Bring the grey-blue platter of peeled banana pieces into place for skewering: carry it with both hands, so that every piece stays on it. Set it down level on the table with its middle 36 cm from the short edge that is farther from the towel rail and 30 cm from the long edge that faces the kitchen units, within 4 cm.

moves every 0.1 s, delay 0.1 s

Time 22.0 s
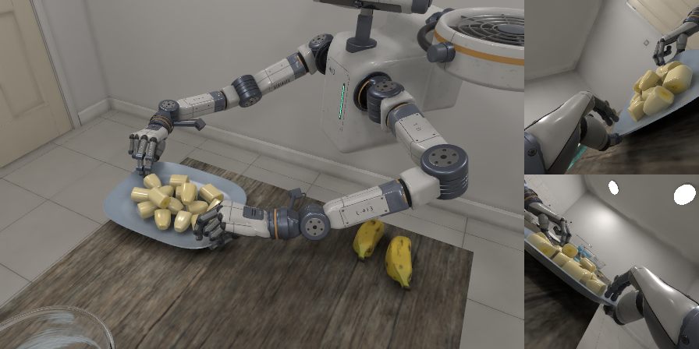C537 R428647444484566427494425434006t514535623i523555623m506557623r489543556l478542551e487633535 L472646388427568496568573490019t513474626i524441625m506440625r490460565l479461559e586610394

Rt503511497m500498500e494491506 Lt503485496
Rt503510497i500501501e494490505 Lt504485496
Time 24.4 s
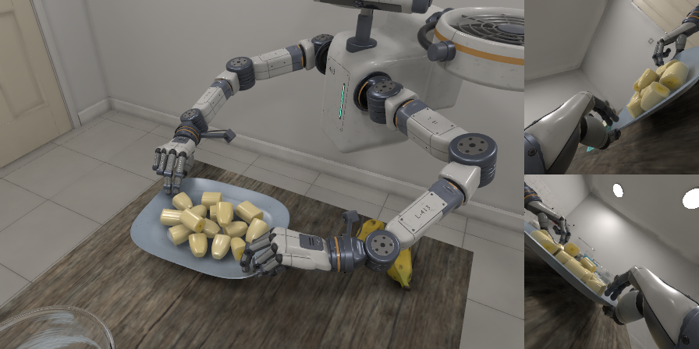C537 R454641415484566427495425434012t515533624i523560625m506560626r490541566l479539560e486618526 L500639359427568494568573491010t515466624i524441625m506440625r490460566l479461559e600606398

R535492464 L532494467
R533497466t504511498 L530498469
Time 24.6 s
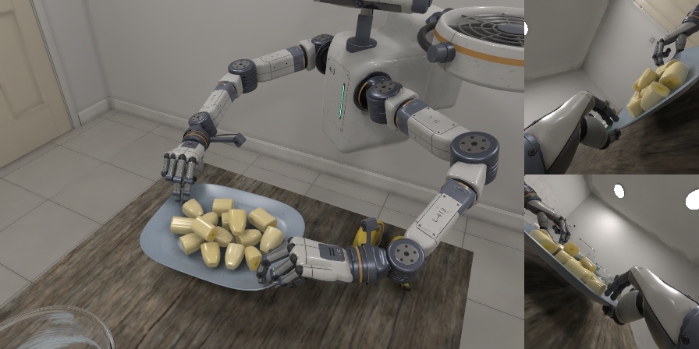C537 R461639407485566426495425434011t515534624i523560625m506560626r490541566l479539560e488618520 L507638351427568494568573491010t515466624i524441625m506440625r490460566l479461559e599606397

R532499467500499500500 L529501471
R527503472 L525506476501499500500t504490497
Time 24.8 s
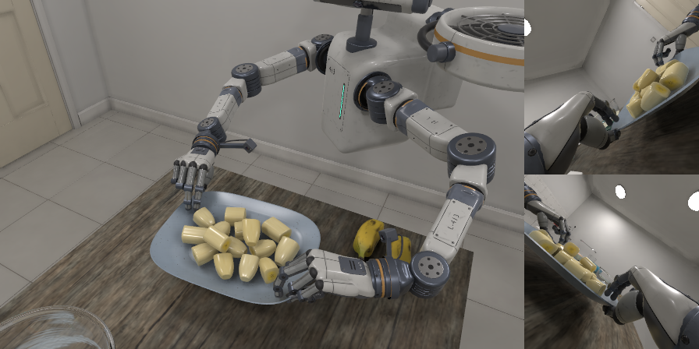C537 R468640400485566427495425434011t515534624i523560625m506560626r490541566l479539560e492619514 L514638344427568494568573491010t515466624i524441625m506440625r490460566l479461559e596607396

R523509476499499500500 L520511479
R519514482 L515516485
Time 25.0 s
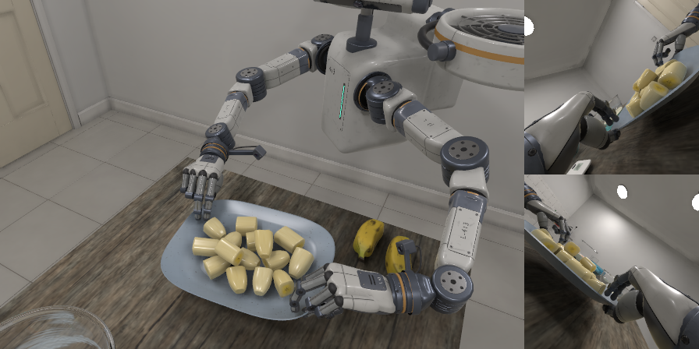C537 R472641394485566427495425434010t515535625i523560625m506560626r490541566l479539560e496621509 L519640339427568494568573492011t515466624i524441625m506440625r490460566l479461559e592609395

R514516488t503509497 L509517491
R509515493 L504515496
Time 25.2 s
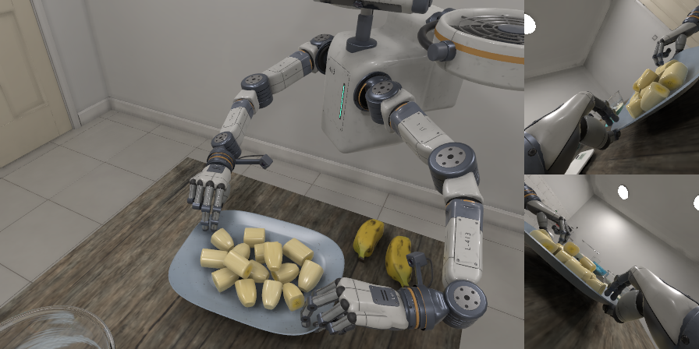C537 R475645391485566426496425434010t515535625i523560625m506560626r490541566l479539560e499625506 L522644336427568494568573492011t514467624i524441625m506440625r490460566l479461559e587612394

R506508496t503508497 L501509499
R504501498
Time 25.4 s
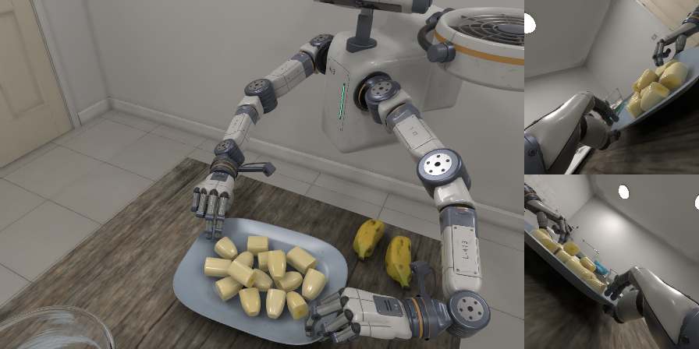C537 R476648390485566426496425434010t515535624i523560625m506560626r490541566l479539560e500626505 L523647335427568494568573492011t514467624i524441625m506440625r490460566l479461559e585613394

L500499501
Rt504509498
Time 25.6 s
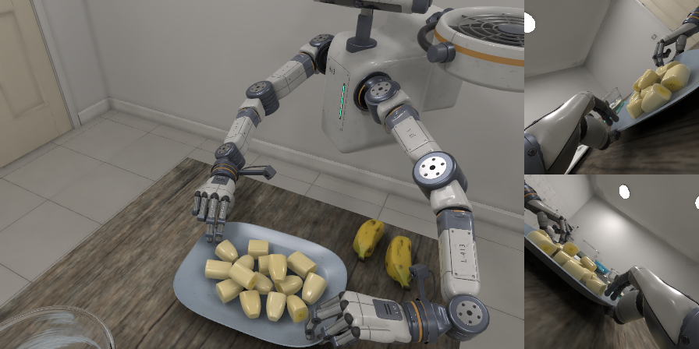C537 R476649390485566426496425434011t515534624i523560625m506560626r490541566l479539560e501627505 L523648335427568494568573492011t515467624i524441625m506440625r490460566l479461559e585614394

Lt505489496
R504496499
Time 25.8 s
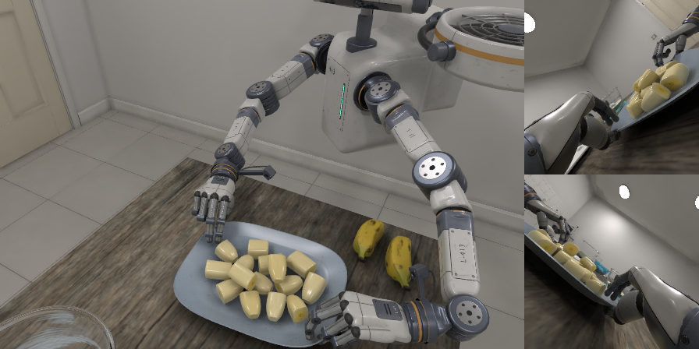C537 R476649390485566426496425434011t515534624i523560625m506560626r490541566l479539560e501627505 L523648335427568494568573492011t515467624i524441625m506440625r490460566l479461559e585614394

hold
Lt504488497
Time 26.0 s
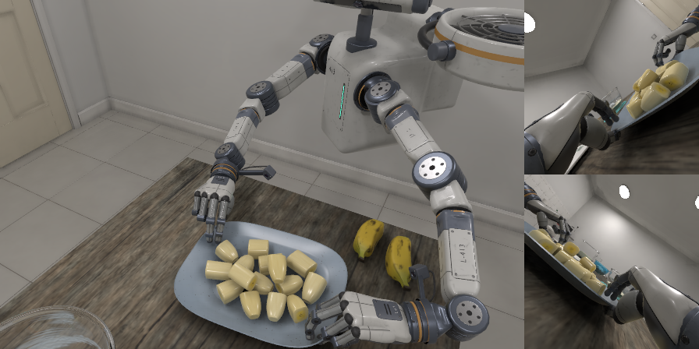C537 R476649390485566426496425434011t515534624i523560625m506560626r490541566l479539560e501627505 L523648335427568494568573492011t515467624i524441625m506440625r490460566l479461559e585614394

R500499501500500500500 L500499501
hold
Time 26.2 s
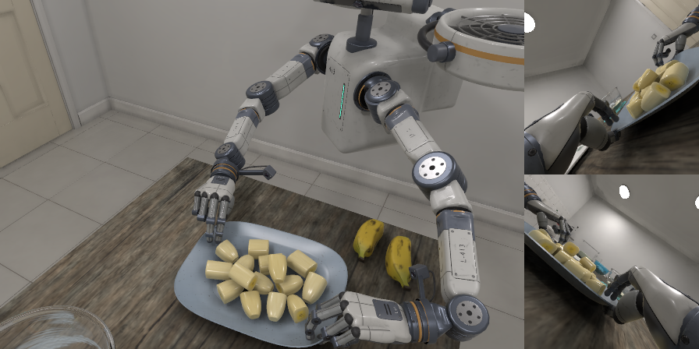C537 R476649390485566426496425434011t515534624i523560625m506560626r490541566l479539560e501627505 L523648335427568494568573492011t515467624i524441625m506440625r490460566l479461559e585614394

hold
hold
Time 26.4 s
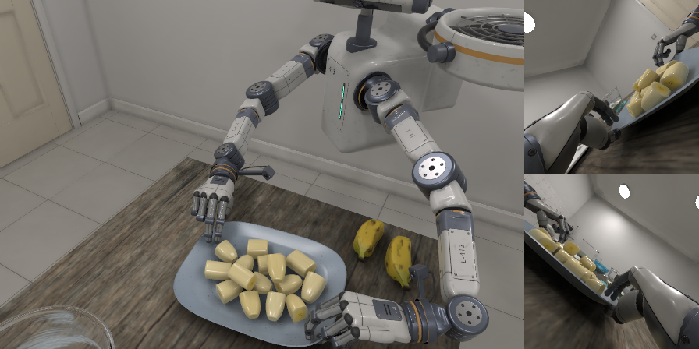C537 R475650390485566427496425434011t516534624i523560625m506560626r490541566l479539560e501627505 L523648335427568494568573492010t516466624i524441625m506440625r490460566l479461559e584614394

R503497499
R503498499t503508498 L501499500
R503500499 L501502500
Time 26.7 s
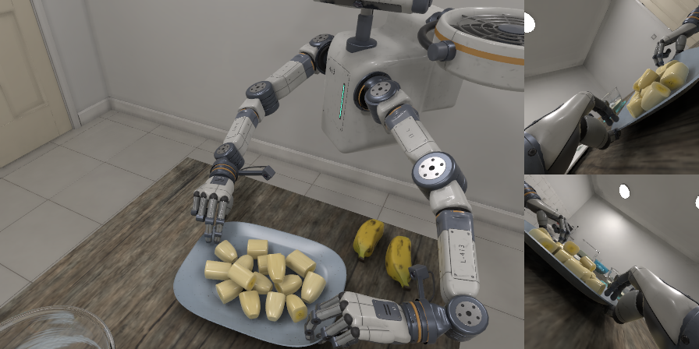C537 R475650390485566427496425434010t516534624i523560625m506560626r490541566l479539560e501627505 L523648335427568494568573492010t516466624i524441625m506440625r490460566l479461559e584614394

R503501499t502508498 L500504500t503490497
R503501499 L500504500
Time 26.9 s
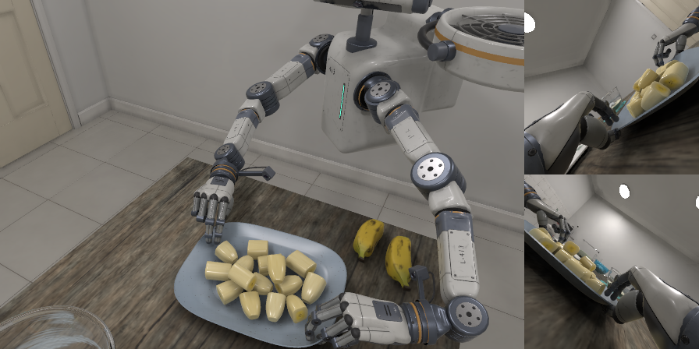C537 R475651390485566427496425434011t516534624i523560625m506560626r490541566l479539560e501628505 L523650335427568494568573492010t516465624i524441625m506440625r490460566l479461559e583615394

R503500499 Lt502490497
L500501501t502492498
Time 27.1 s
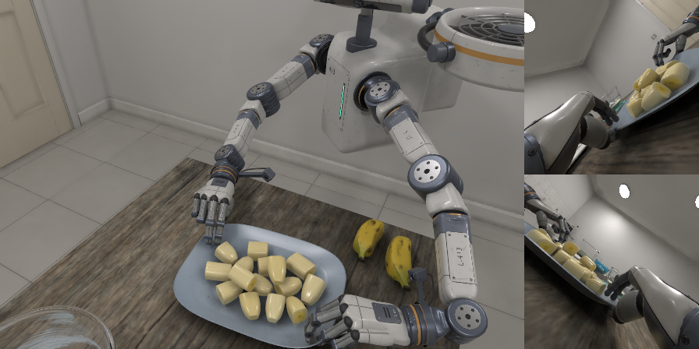C537 R476651390485566426496425434010t516535624i523560625m506560626r490541566l479539560e502628505 L523650335427568494568573492008t516464624i524441625m506440625r490460566l479461559e583616394

Rt502507498 Lt502493498
Lt502494499
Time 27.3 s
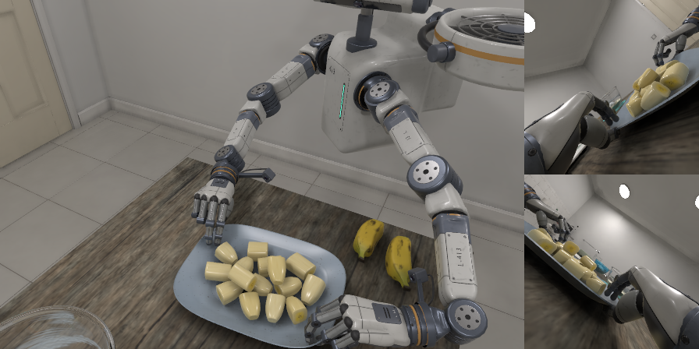C537 R475652390485566426496425434010t516535624i523560625m506560626r490541566l479539560e502628505 L523650335427568494568573492008t515463624i524441625m506440625r490460566l479461559e583616394

Rt502506498 Lt502495499
R502497499t502494499i500511500m500511500 L501499500t502507500i500489500m500489500
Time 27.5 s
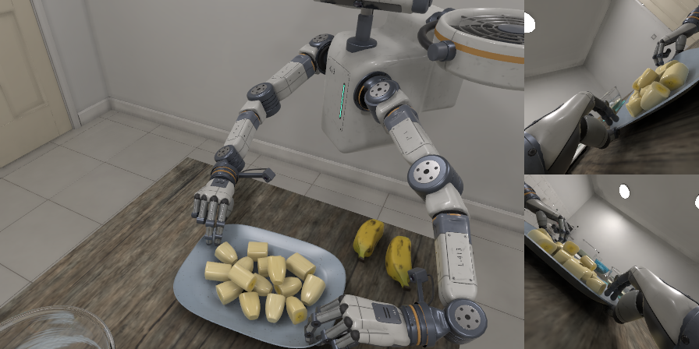C537 R476652390485566426496425434009t515535624i523560625m506560626r490541566l479539560e502628505 L523650335427568494568573492008t515463624i524441625m506440625r490460566l479461559e583616394

R502496500t502479499i500518500m500524499 L502498500t502524500i500479500m500477499
R501495502t502463499i500527501m500529500 L505497500t502540499i500470500m500466499
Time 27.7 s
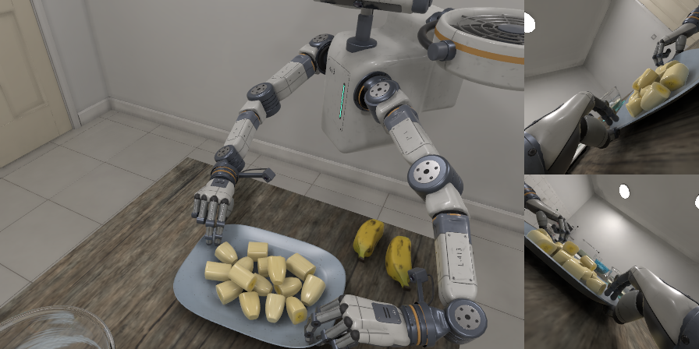C537 R476651390485566426496425434020t516530624i523565625m506566626r490541566l479539560e502628505 L523650335427568494568573492017t516466624i524435625m506434625r490460566l479461559e583616394

R498495505t501454496i500533500m500531501 L508497500t500543499i500467500m500464500
R495499508t501457494i500525499m500525500 L511499500t499534498i500476499m500476500
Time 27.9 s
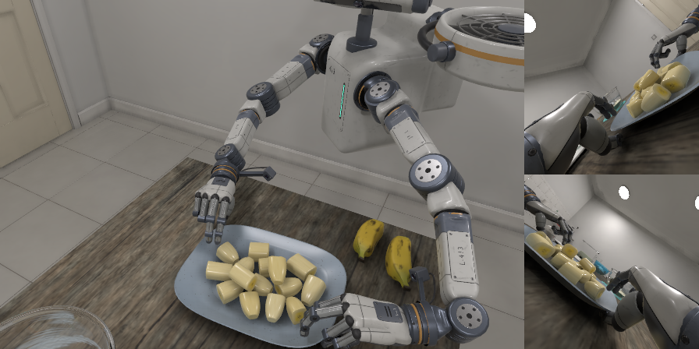C537 R476649391485565426496424435055t517514624i524583626m506586626r490541566l479539560e500627506 L524648335426567494567574492057t517485625i524415626m507411625r490460566l479461559e585615394

R492504510t499461491i500514498 L514503499t498531495
R491508512t502463488i500506498 L516505499t499533491i500496499
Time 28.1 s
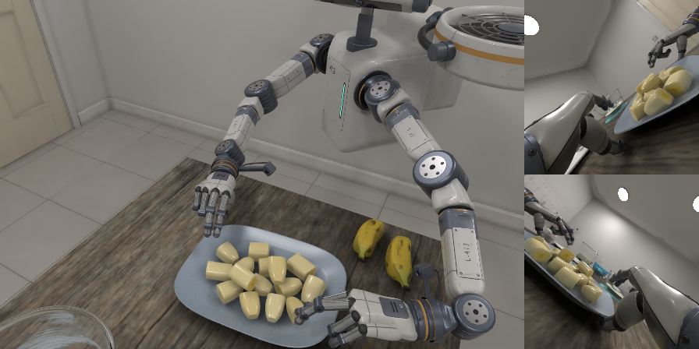C537 R476647392486565425496424435082t518505626i524601625m506603626r490541566l479539560e498626508 L526647335425566494567574492081t516492627i524398625m507395625r490460566l479461559e586614394

R491508513t499464487i500504499 L515504500t500535489
R492503513t499465486 L514500502t501533489
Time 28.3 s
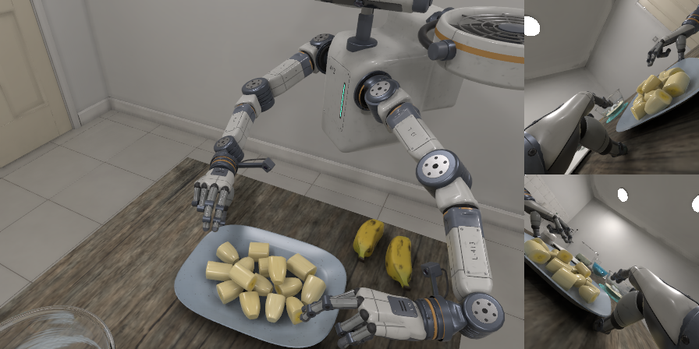C537 R476646395486565425496424435091t519499626i524604624m506606625r490541566l479539560e496626511 L530646335425566493567574492087t515498626i524398626m507394625r490460566l479461559e588613394

R494496514t497466485 L511493505t502530488i500497499
R498486515t496470485 L508483509t502525489
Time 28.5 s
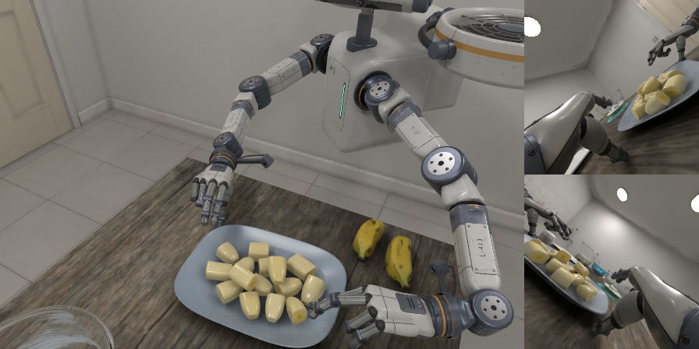C537 R475644397486565426496425434096t519488623i524606624m506606625r490541566l479539560e493625515 L532644336426567493567574492096t514510623i524396625m507394625r490460566l479461559e592610395

R502473516t497480488 L506471514t503516492
R507460517t498505503 L504460517t500494504
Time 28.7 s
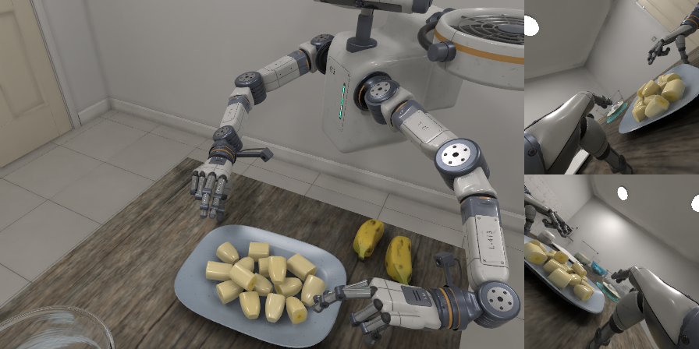C537 R475640400485566427496425434096t517468613i524606624m506606625r490541566l479539560e489621519 L534640338427568494568573493096t516529615i524395624m507394625r490460566l479461559e600604398

R509457517t499517509 L501457519t500485508
R509462515t499519509 L500461517t499484508
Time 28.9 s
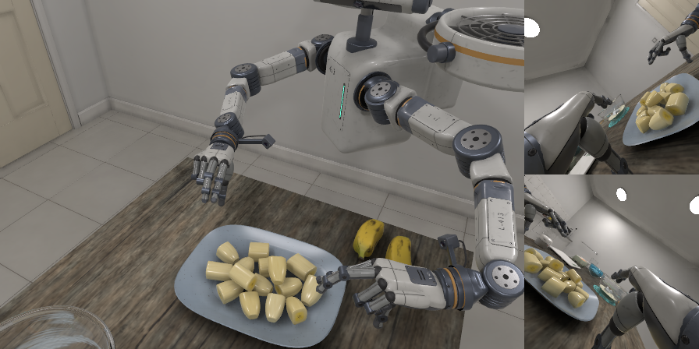C537 R477631404485566426496425434096t515470615i524606624m506606625r490541566l479539560e486614524 L534630342427568493568573492096t516526617i524394624m507394625r490460566l479461559e606599401

R507470511t500513506 L500469513t499490504
R504480507t500506502 L500480508
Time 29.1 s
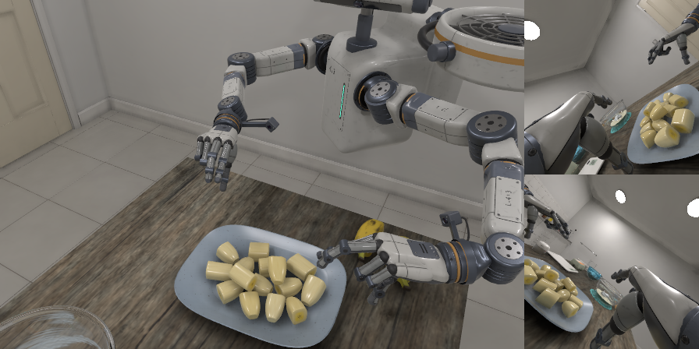C537 R479623407485566426496425434096t515484622i524606624m506606625r490541566l479539560e485608526 L534622346427568493568573492096t516515622i524394624m507394625r490460566l479461559e610595404

R502491503 L500491504
hold
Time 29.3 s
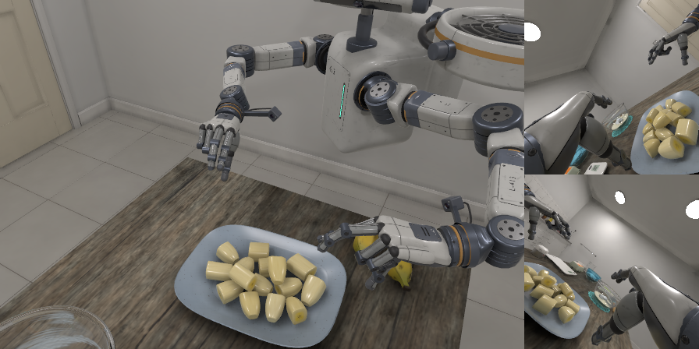C537 R479619409485566426496425434096t515487623i524606624m506606625r490541566l479539560e484606527 L534618348427568493568573492096t515513623i524394624m507394625r490460566l479461559e611594405

hold
hold
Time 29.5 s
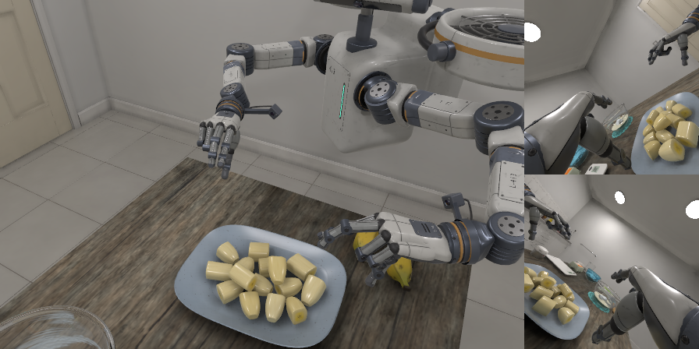C537 R479619409485566426496425434096t515487623i524606624m506606625r490541566l479539560e484606527 L534618348427568494568573492096t515513623i524394624m507394625r490460566l479461559e611594405

hold
Rt501501501i500501500
Rt523515503i501509496m500505499r500500502
Rt552545495i502521488m499518496r499502524l500499510
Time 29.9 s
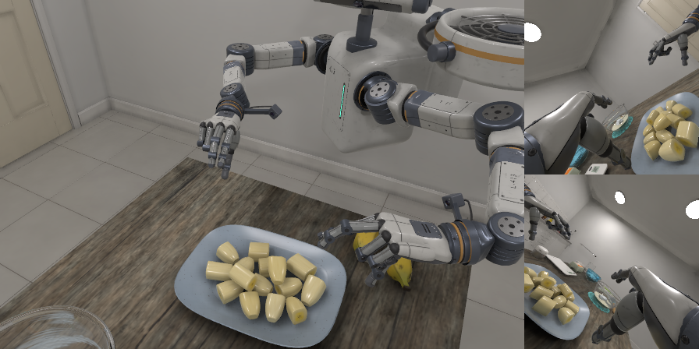C537 R479619409485566426496425434096t515487623i524607624m506606625r490541566l479539560e484606527 L534618348427568494568573492096t515513623i524394624m507394625r490460566l479461559e611594405

Rt558574476i502530480m499535486r495536551l494512534
Rt530588457i502526480m498533484r492588539l485550542
